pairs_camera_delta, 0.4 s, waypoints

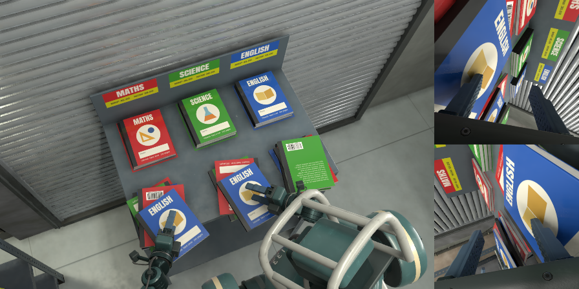R 117 157 1423, -83 -22 52, 32 57 75, 65. L -140 242 1349, 15 -65 75, 8 -74 -66, 64. Base. Camera 2302, 2 -45 -90

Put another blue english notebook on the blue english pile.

R: position x=+26 y=+15 z=-18 rotation rx=+1.3 ry=-2.0 rz=+1.1 grip=-8 | L: position x=+9 y=+27 z=-24 rotation rx=+2.7 ry=-1.5 rz=-3.3 grip=-5 | base forward=+0 left=+0 turn_left=+0.0
